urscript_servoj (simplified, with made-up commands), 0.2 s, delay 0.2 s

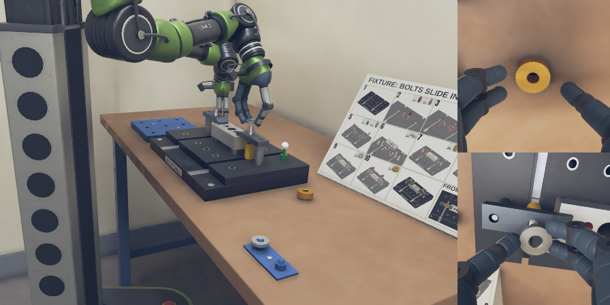R joints -47 -3 103 -41 -102 -90, 370 -11 155, 0 0 -100, -64 77 -1, 24, tips 0 -21 145, 12 20 146, -12 21 146. L joints 25 -17 96 -40 -68 -99, 308 399 43, 0 -1 -100, -7 100 -1, 52, tips 0 35 145, 12 -34 147, -12 -34 147. Torso joints 795. Base. Camera 250 -1009 413, 6 94 -33, 100 -5 5
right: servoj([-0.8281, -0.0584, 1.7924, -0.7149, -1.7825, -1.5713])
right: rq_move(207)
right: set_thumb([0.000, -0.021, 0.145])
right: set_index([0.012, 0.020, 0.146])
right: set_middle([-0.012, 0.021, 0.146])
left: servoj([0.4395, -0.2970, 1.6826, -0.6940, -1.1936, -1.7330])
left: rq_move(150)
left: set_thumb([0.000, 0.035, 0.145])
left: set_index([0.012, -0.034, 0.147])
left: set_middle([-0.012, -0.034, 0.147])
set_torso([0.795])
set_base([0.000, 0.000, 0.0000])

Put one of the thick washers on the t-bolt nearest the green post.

right: servoj([-0.8244, -0.0626, 1.7838, -0.7115, -1.7690, -1.5656])
right: rq_move(236)
right: set_thumb([0.000, -0.013, 0.143])
right: set_index([0.012, 0.014, 0.145])
right: set_middle([-0.012, 0.016, 0.145])
left: servoj([0.4371, -0.2977, 1.6815, -0.6946, -1.1934, -1.7297])
left: rq_move(149)
left: set_thumb([0.000, 0.036, 0.145])
left: set_index([0.012, -0.035, 0.147])
set_base([0.000, 0.000, -0.0003])
